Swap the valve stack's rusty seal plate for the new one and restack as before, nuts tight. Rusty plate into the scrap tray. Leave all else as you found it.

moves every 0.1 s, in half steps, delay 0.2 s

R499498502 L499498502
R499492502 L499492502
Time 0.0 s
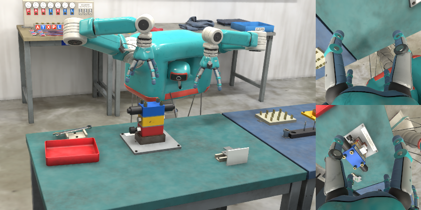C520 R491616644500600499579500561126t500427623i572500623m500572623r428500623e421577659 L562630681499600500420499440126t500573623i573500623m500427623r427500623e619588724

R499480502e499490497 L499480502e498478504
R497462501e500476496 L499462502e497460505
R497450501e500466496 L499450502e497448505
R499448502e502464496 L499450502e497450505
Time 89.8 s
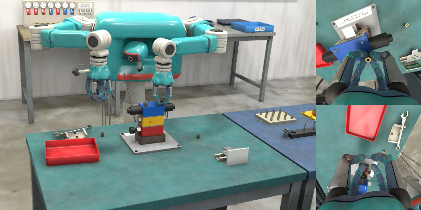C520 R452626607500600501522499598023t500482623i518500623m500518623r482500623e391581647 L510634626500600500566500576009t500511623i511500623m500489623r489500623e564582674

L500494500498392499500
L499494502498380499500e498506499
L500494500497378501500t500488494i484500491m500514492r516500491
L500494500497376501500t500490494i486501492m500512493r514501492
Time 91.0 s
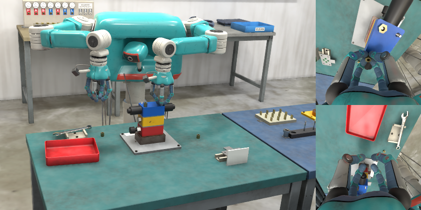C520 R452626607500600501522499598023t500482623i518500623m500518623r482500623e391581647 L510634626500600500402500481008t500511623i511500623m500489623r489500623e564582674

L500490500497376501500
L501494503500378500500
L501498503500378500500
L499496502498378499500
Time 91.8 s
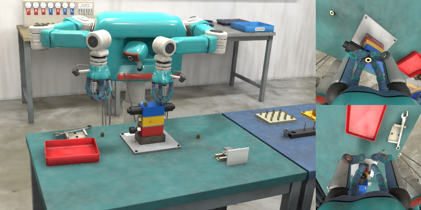C520 R452626607500600501522499598023t500482623i518500623m500518623r482500623e391581647 L510633625500600500541500409008t500510623i511500623m500489623r489500623e564582674

L501496503500378500500i481501489r519501488
L501496503498378499500i481501489r519501488e500506500
L499496502498406499500i481501489r519501488
L499496502500452500500i481501489r519501488
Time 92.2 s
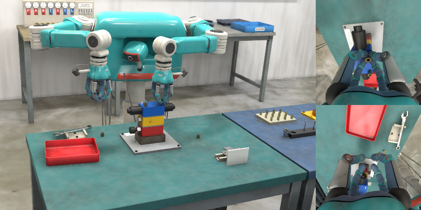C520 R452626607500600501522499598023t500482623i518500623m500518623r482500623e391581647 L510633625500600500597500475008t500510623i511500623m500489623r489500623e564583674

L499496502t500488493i484501491m500515491r517501490
Lt500490495i486501493m500512493r514501492
Li486501493r514501492
R514496507498506499500 L501486503i486502492r514502492
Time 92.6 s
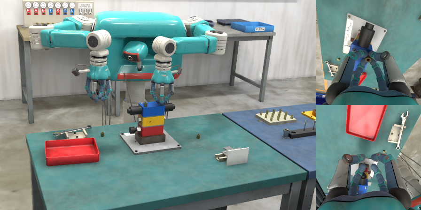C520 R452626607500600501522499598023t500482623i518500623m500518623r482500623e391581647 L510633625500600500600500496008t500511623i511500623m500489623r489500623e564583674

R540496514498514499500 L505464503t500489494i486502492r514502492
R571496523500526500500 L531458506500506500500i486502492r514502492
R601496530500540500500 L568474510500518500500i486502492r514502492
R621494535499552502500 L600492514502538501500i486502492r514502492
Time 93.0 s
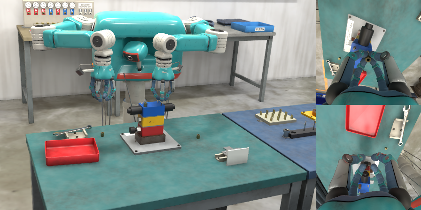C520 R460626610500600500532500595023t500482623i518500623m500518623r482500623e397581645 L513627626500600500600500494009t500511623i511500623m500489623r489500623e566580674

R628494538499560502500 L617498515502558501500i486502492r514502492
R615496537498566499500 L619508514500576500500i486502492r514502492
R596500530498568499500 L615528514500590500500i486502492r514502492
R568510521500564500500 L598558513502600501500i485502492m500513493r515502492
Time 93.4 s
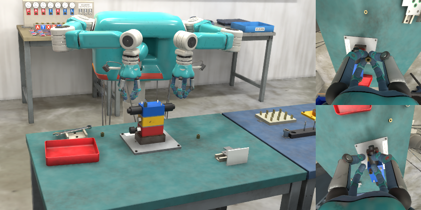C520 R486626618500600500568500573023t500482623i518500623m500518623r482500623e418581643 L536628628500600500590500456009t500511623i511500623m500489623r489500623e585581681

R538522513500558500500 L573586510502604501500t500487493i483502490m500515491r517502490
R513530506498548499500t500505500i495500500m500495500r505500500 L543606507501602498500t500486492i482502489m500517490r519502488
R501534503498534499500 L517618506500600500500t500485491i481502488m500518489r520502487
R499526502500518500500t500505500m500495500r505500500 L503618504500590500500i481502488r519502487
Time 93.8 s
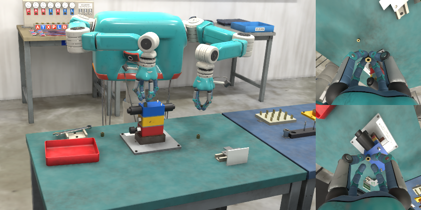C520 R496631620499600500592500538021t500483623i517500623m500517623r483500623e427583644 L553645630500600500537500407008t500511623i511500623m500489622r489500623e596589688

R499510502500508500500t500505500i495500500m500495500r506500500 L501612503500574500500i481502488r519502487
R499500502t500505500i495500500m500495500r500500499 L499594502498554499500i481502488r519502488
Rt500502500i495500500m500495500 L499568502497534501500t500490495i487502493m500512494r514502493
Rt500503499i496500498m500495498r506500498 L499544502499518502500i487502493r514502493
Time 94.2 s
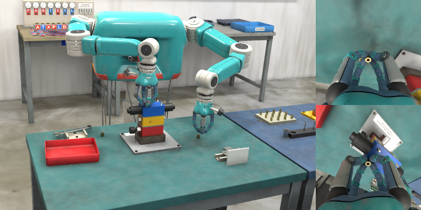C520 R496634620500600500595500530011t500488624i512500624m500512624r487500624e427585644 L553669630500600500483500401008t500510623i511500623m500489622r490500623e594601688

Rt500507495i490500494m500488493r514500494 L500530500500506500500t500490494i487502493m500512493r514502492
Rt500511493i486500491m500485490r518500491 L499518502i486502493r514502492
Rt500510494i487500492r516500492 Lt500489494i486502492m500514492r515502491
Rt500510494i486500491m500484490r518500490 Lt500488493i484502491m500516491r517502490
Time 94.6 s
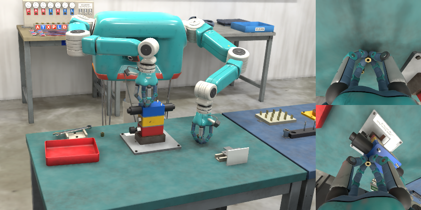C520 R496634621500600500595500530008t500489623i511500623m500511623r487500623e427585644 L553676630500600500475500403008t500510623i511500623m500488623r489500623e592604688

Rt500511493i484500490m500482489r519500489 L499510502t500487493i482502490m500518490r519502489
Rt500510495i486500492m500484491r517500491 Lt500486492i481502489m500518489r519502488
Rt500511494i484500491m499482489r519500489 Li481502489r519502488
R499496502501474498500t500520487i473500480m500471478r530500478 L499508502t500493496i490501495m500510495r510501495
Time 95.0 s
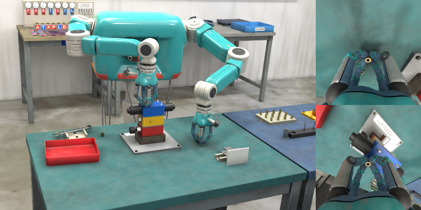C520 R496634621500600500595500530008t500490622i510500622m500511623r488500623e427585644 L553676630500600499475500403008t500510623i511500623m500489622r489500623e592604688

R499496502501428498500t500529476i463500463m500461460r541500460 L500502504t500501500i500500501m500500501r500500501
R501496503500396500500t500530473i461500459m500459456r542500456 L498498504t500502500i502500500m500498500r498500500
R501496503500386500500 L501498503t500503500i503500500m500497500r497500500
R501494503502384501500t500529474r541500457 L501498503t500503499i504500499m500496499r496500499
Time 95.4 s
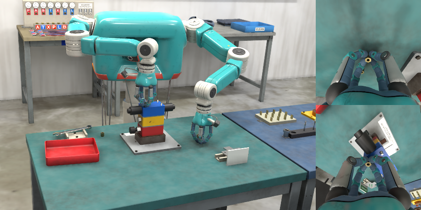C520 R496635620500600500574500568006t500491622i510500622m500510623r489500623e426584644 L553676630500600500475500403011t500512623i512500623m500487623r488500623e593604688

R502494505502382501500t500528475 L501496503t500505500i505500500m500495500r495500500
R502494505500382500500m500459456 L499482502t500505500i506500500r494500500
R502494505500382500500 L499456502t500505501i504500501m500498501r497500501
R499494506500382500500 L497428505t500502500i502500500
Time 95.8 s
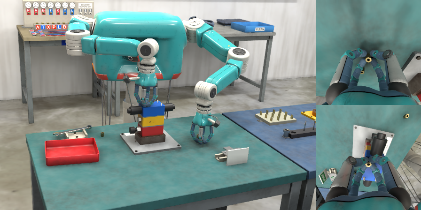C520 R496635620500600500498500600006t500491621i510500622m500511623r489500623e427584644 L553675630500600500475500403020t500516623i516500623m500483623r484500623e593604688

R499494506500382500500 L498404513
R499494506502382501500 L494390526500502500500t500508500i509500500m500491500r491500500
R499494506502384501500 L489386541500506500500t500517500i517500500m500483500r483500500
R497494505500384500500 L485386555500508500500t500524501i524500501m500475500r475500500
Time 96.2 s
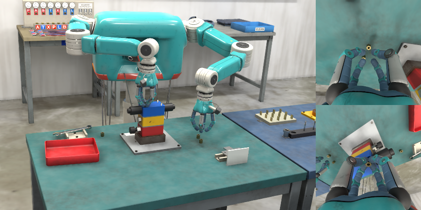C520 R496634620500600500423500564006t500491622i510500622m500511623r489500623e427583644 L553657632500600500475500403025t500520623i519500623m500481623r481500623e597594689

R497494505501382498500 L484388561502510501500t500527500i528500500m500472500r472500500
R497494505502382501500 L485390564502510501500t500525500i527500500m500472500r472500500
R497494505502384501500 L486394562502508501500m500481499
R496494505500384500500 L486408553500508500500m500489499r489500499
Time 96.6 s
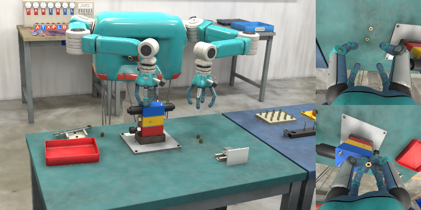C520 R496634620500600500401500484006t500491621i510500622m500511623r489500622e427583644 L550633644500600499468499405084t500549624i547500624m500453624r453500624e603582693

R496494505501382498500 L489428541501510498500
R496494503500382500500 L492454527503508499500
R496494503500384500500 Lt500501500
R495494502502384501500t500528477r540501458 L498494504
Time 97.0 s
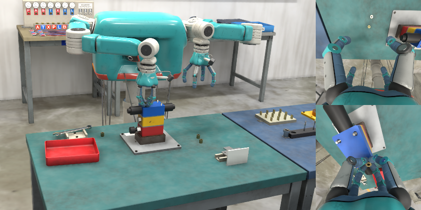C520 R496634621500600500447500415006t500492621i510500622m500511623r490500622e427582644 L548618653500600500462500408102t500558623i558500623m500442623r442500623e605574696

R496494500502384501500 L499498502500500500500i501500500
R497494501500384500500
R497494501501382498500
R498494499502384501500t500525480i464501465m499461460r538501463
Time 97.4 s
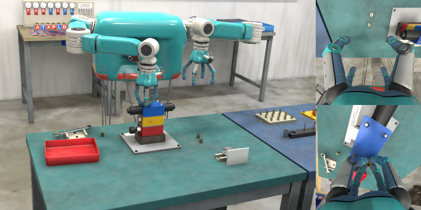C520 R496634621500600500529500404006t500492621i510500622m500511623r489500622e427582644 L547618654500600500461500408103t500558623i558500623m500442623r442500623e605574696

R498494499502384501500t500527477i461501460m499459455r540501458
R500494500500410500500t500516490i476501483m499474481r525501482
R500492500500456500500t500501500i499500500m500499500r501500500
R500492500500488500500t500499500i501500500m500501500r499500500
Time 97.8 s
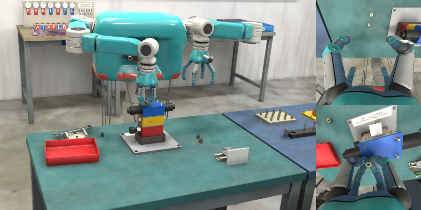C520 R496634621500600500588500453006t500491622i510500622m500511623r489500623e427582644 L547618654500600500462500408103t500559623i558500623m500442623r442500623e605574696

R500492500t500498500i502500500m500502500r498500500
R499494502500526500500t500497499i502500499m500503499r497500499
R499496502498574499500t500496499i503500499m500505499r496500499e498508499
R501498503498610499500t500495500i504500500r496500500
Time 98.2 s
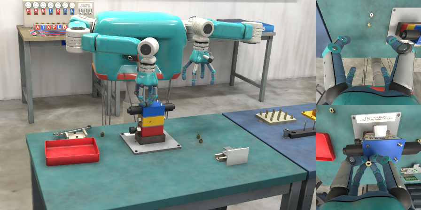C520 R496634620500600500587500451012t500488622i513500623m500514623r487500623e427582644 L547618653500600500462500408103t500559623i558500623m500442623r442500623e605574696

R499500502500622500500
R499498502500622500500m500501501
R500498504500622500500t500499501
R500498504500622500500
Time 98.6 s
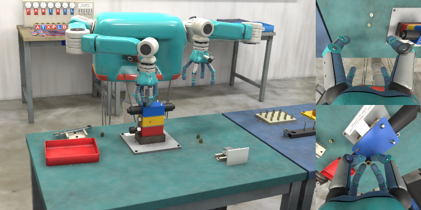C520 R496634620500600500522500402021t500483622i517500623m500518623r483500623e427583644 L547618653500600500462500408103t500559623i558500623m500442623r442500623e605575696

R499498502497622501500
R499498502497622501500
R501496503498622499500
R499496502500622500500
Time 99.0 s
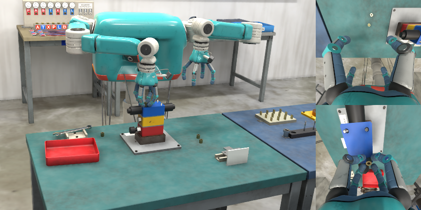C520 R496634621500600500437500422021t500483623i517500623m500518623r483500623e427583644 L547618653500600500462500408103t500559623i558500623m500442623r442500623e605575696

R499498502500622500500
R499498502498622499500
R499498502498622499500
R499498502500622500500e497508501
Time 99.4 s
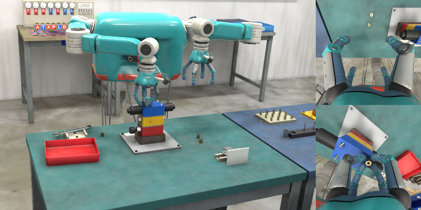C520 R496634621500600500400500500021t500483623i517500623m500518623r483500623e427582644 L548618653500600500462500408103t500559623i558500623m500442623r442500623e605575696

R499498502500622500500
R501498503499622502500
R499498502497622501500
R499496502497622501500
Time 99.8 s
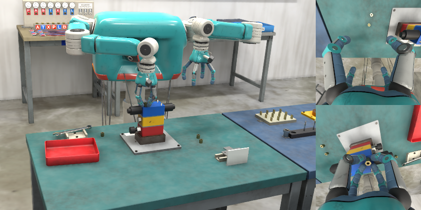C520 R496634621500600501438500578021t500483623i517500623m500518623r483500623e427583644 L547618653500600500462500408103t500559623i558500623m500442623r442500623e605575696

R499498502498622499500
R501498503500622500500
R499498502500622500500
R499496502500622500500
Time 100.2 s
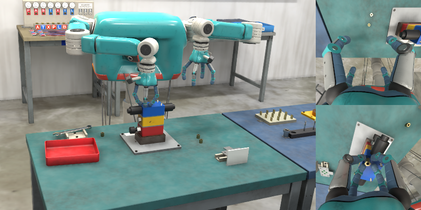C520 R496634621500600500522500598021t500483623i517500623m500518623r483500623e427583644 L547618654500600500462500408103t500559623i558500623m500442623r442500623e605575696

R499496502498622499500
R499498502497622501500t500505500i496500500m500494500r505500500e504508500
R499498502499622502500
R501498503500596500500t500505500i496500500m500494500
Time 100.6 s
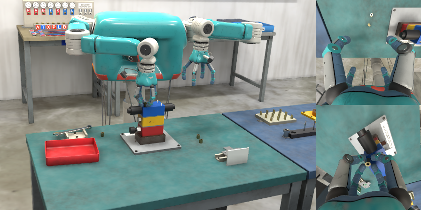C520 R496634620500600500590500544020t500484623i517500623m500517624r483500623e426584644 L547618654500600500462500408103t500559623i558500623m500442623r442500623e605574696

R499498502500548500500t500505500i495500500m500494499r505500500
Rt500505500m500499499r501500500
Rt500500499i495500500
R499498502500500500500i497500500r500500499
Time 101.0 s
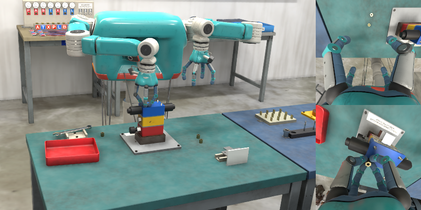C520 R496634620500600500600500501011t500489624i512500623m500513624r487500624e427585644 L547618654500600500462500408103t500559623i558500623m500442623r442500623e605574696

R501498503500474500500t500514492i483500489m500478488r520500488
R499498502500426500500t500523485i472500478m500467477r531500477
R499496502501390498500t500517491i479500485m500475485r524500486
R500496500501380498500t500515492i483500489m500479487r521500488
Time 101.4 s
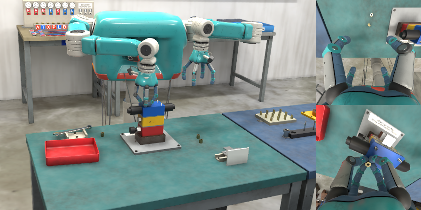C520 R496634621500600500597500525008t500490623i509500622m500512623r488500623e427584644 L547618654500600500462500408103t500559623i558500623m500442623r442500623e605574696

R502496501500378500500t500513493i485500491m500481489r519500489
R502496501500378500500t500514492i484500490m500479488r520500488
R501496503500378500500t500515491i483500489m500478487r522500487
R501496503500378500500t500516490i481500487m500477485r523500485
